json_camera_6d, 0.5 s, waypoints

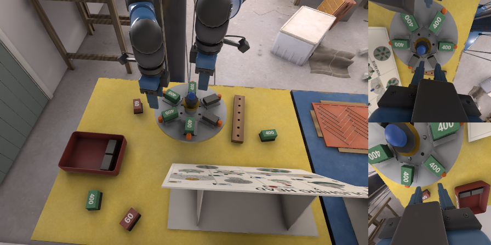R -90 -76 659, -1 55 84, -21 82 -54, 41. L 61 -124 628, -1 55 84, 20 -82 54, 28. Base. Camera 645, 1 -55 -84
{"right": {"position": [-0.090, -0.076, 0.659], "rotation": [0.978, 0.182, -0.103, -0.209, 0.816, -0.539], "gripper": 0.041}, "left": {"position": [0.061, -0.124, 0.628], "rotation": [-0.979, -0.178, 0.100, 0.203, -0.817, 0.539], "gripper": 0.028}, "base": [0.000, 0.000, 0.000]}

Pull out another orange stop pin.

{"right": {"position": [-0.090, -0.076, 0.660], "rotation": [0.978, 0.182, -0.103, -0.209, 0.816, -0.539], "gripper": 0.041}, "left": {"position": [0.061, -0.125, 0.628], "rotation": [-0.979, -0.177, 0.100, 0.203, -0.817, 0.540], "gripper": 0.028}, "base": [0.002, -0.003, 0.031]}
